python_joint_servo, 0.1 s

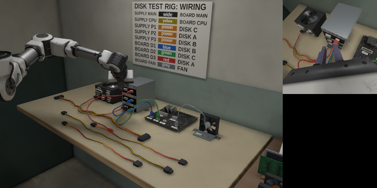R joints -44 103 94 115 -58 -97 65, 795 -2 158, 54 46 -70, 69 -73 6, 24. Torso joints 656. Base. Camera 29 -907 549, 66 67 -34, 71 -70 0
arm.servo_j([-0.763, 1.802, 1.644, 2.004, -1.010, -1.700, 1.130])
arm.gripper.move(0.024)
torso.move(0.656)
base.move(0.000, 0.000, 0.000)

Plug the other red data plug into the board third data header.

arm.servo_j([-0.641, 1.847, 1.705, 1.894, -1.144, -1.854, 0.854])
